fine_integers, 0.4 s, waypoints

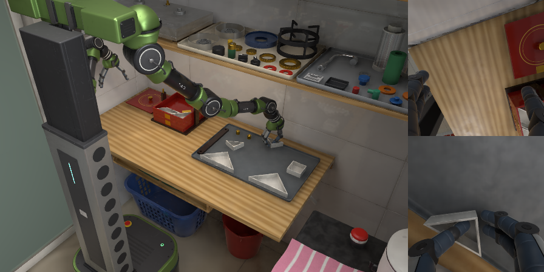R 642 -500 29, -8 7 -99, -75 65 11, 15, tips 0 -17 145, 12 15 147, -12 15 147. L 401 343 237, 0 0 -100, 91 -41 0, 126, tips 0 75 145, 12 -74 147, -12 -74 147. Base. Camera -796 -1097 1183, 66 47 -59, 57 -82 -1
64239,-50028,2864,12785,-28172,-1520,1513,0,-1685,14502,1152,1528,14683,-1152,1548,14676,40150,34307,23736,-26319,-17096,-24,12610,0,7518,14543,1152,-7405,14655,-1151,-7407,14654,0,0,0

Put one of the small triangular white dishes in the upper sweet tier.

64233,-49996,2839,12788,-28175,-1521,0,0,-796,14587,1151,514,14698,-1151,603,14686,40190,34310,23729,-26439,-16967,6,12610,0,7519,14542,1151,-7410,14652,-1151,-7410,14652,-8,-8,0
